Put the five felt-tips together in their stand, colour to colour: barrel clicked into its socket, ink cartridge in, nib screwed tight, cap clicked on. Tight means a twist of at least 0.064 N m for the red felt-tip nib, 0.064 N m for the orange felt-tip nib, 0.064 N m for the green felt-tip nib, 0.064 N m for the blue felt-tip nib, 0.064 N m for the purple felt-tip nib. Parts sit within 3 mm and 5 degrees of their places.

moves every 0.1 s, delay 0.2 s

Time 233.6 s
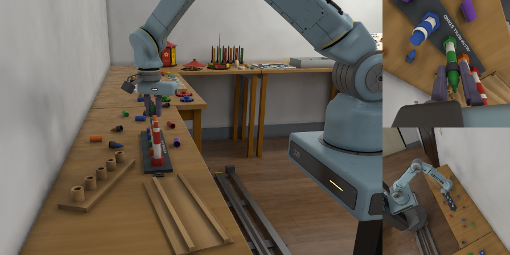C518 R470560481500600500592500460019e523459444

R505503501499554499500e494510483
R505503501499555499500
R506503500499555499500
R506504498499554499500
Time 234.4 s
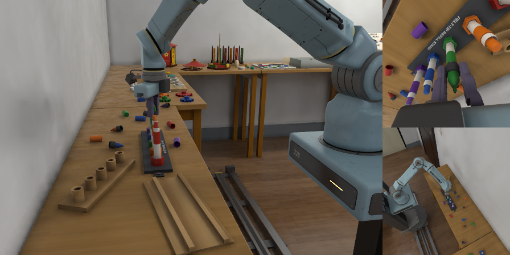C518 R473560482499600500443500418019e517472423

R502504497500530499500e493522483
R501504498499514499510e494518488
R501504499499505499500
hold
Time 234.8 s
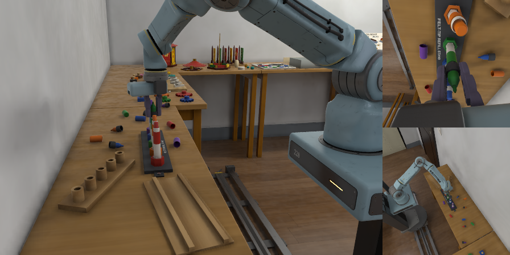C518 R474560481499600501408499460019e516478416

hold
R501500501500492499500
R502500504500478500500
R501499505500463500500
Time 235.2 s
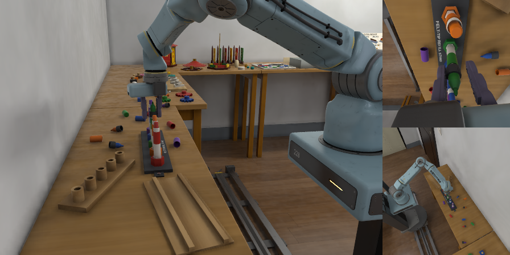C518 R474561481499600500406499465030e515480415

R498499506500452500500
R495499504500446500500
R494499503500444500500
R493500501499443500500
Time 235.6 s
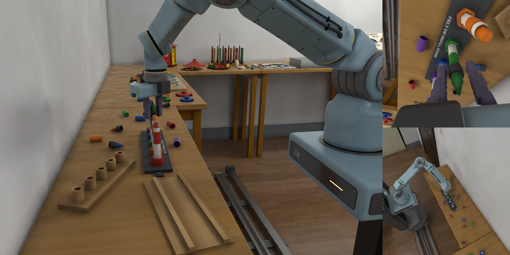C518 R474561483500600500444500417030e517472424

R493500501499444500500
R493499499500443501500
R494499497500443501500
R494500496500444500500
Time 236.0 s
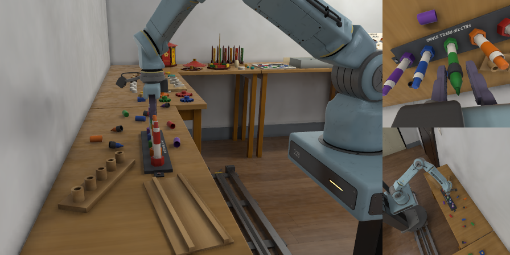C518 R471561483500600500527500404030e520465434

R495500495500444500500
R496500494500443500500
R498499494500444500500
R500500493500444500500
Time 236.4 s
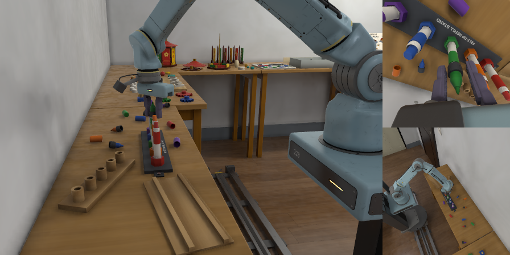C518 R469561481500600500586500449030e522462441

R502500493500443500500
R503500494500443500500
R503500494500444500500
R505499495500443500500
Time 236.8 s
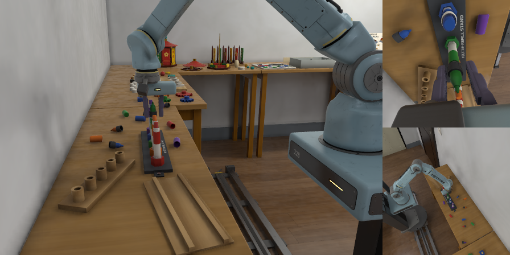C518 R469561479500600500595500532030e525458449

R506500497500443500500
R507500498500443500500
R507500499500443500500
R507500501500443500500
